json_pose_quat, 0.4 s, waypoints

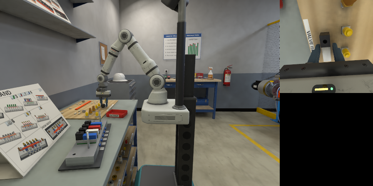R 500 -59 36, 0 0 -100, 100 1 0, 32. Base. Camera 89 1102 347, 9 -98 -18, -100 -9 -2
{"arm": {"position": [0.500, -0.059, 0.036], "rotation": [0.001, -0.705, -0.710, -0.001], "gripper": 0.032}, "base": [0.000, 0.000, 0.000]}

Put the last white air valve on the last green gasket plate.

{"arm": {"gripper": 0.009}}
